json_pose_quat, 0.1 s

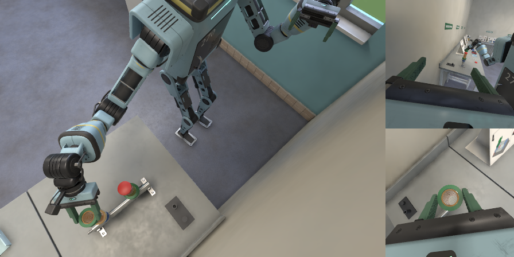R 177 -828 213, 45 -44 -77, -71 -71 0, 58. L 412 82 432, 7 -100 -7, -99 -6 -9, 110. Base. Camera 443 -631 941, -23 33 -92, 80 60 1
{"right": {"position": [0.177, -0.828, 0.213], "rotation": [0.126, 0.870, -0.360, 0.312], "gripper": 0.058}, "left": {"position": [0.412, 0.082, 0.432], "rotation": [0.443, 0.511, -0.523, 0.519], "gripper": 0.110}, "base": [0.000, 0.000, 0.000]}

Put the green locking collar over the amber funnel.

{"right": {"position": [0.177, -0.828, 0.196], "gripper": 0.055}, "left": {"position": [0.413, 0.082, 0.432]}}
